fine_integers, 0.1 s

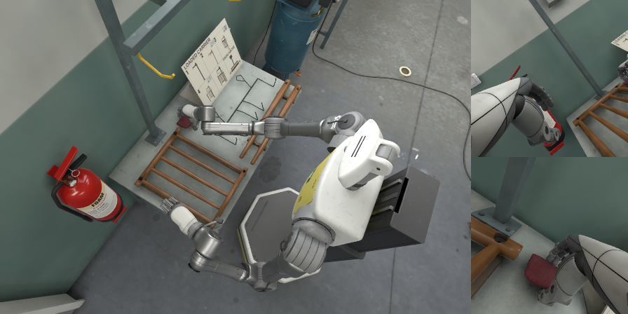R 811 -170 21, 13 -1 -99, 98 -11 14, 61, tips 12 12 134, 25 89 135, 7 89 136, -11 90 132. L 534 299 264, 57 -10 -82, -81 14 -57, 46, tips 13 -20 134, 25 -82 135, 7 -82 135, -11 -82 131. Base. Camera 286 440 1373, 12 -38 -92, -86 -50 9
81056,-17014,2117,22676,20215,1393,6097,1223,1192,13410,2472,8910,13545,651,8907,13551,-1148,8953,13165,53405,29885,26417,-17206,20508,-6525,4568,1350,-1975,13421,2459,-8173,13512,650,-8153,13489,-1124,-8231,13131,0,0,0

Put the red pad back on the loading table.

80719,-16988,1906,22676,20197,1399,6240,1223,1092,13410,2464,8864,13544,655,8900,13555,-1144,8973,13166,53415,29882,26412,-17207,20507,-6526,4533,1336,-1971,13420,2457,-8177,13510,648,-8156,13485,-1121,-8216,13116,0,3,0
